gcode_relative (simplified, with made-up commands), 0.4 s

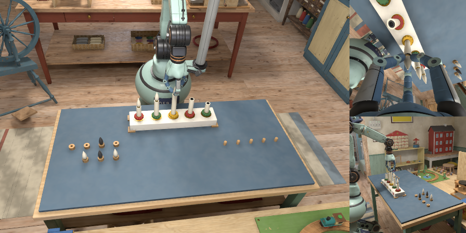R 301 -13 199, 0 0 -100, 52 -86 0, 13, tips 0 -14 146, 12 7 146, -12 8 146. Base. Camera 1191 -202 913, -71 16 -69, 16 99 6

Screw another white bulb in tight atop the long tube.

G91 G1 X-0.4 Y-0.9 Z0.0 A-0.1 B0.2 C-16.5 S0.0
M100 (index) -0.6 1.0 0.3
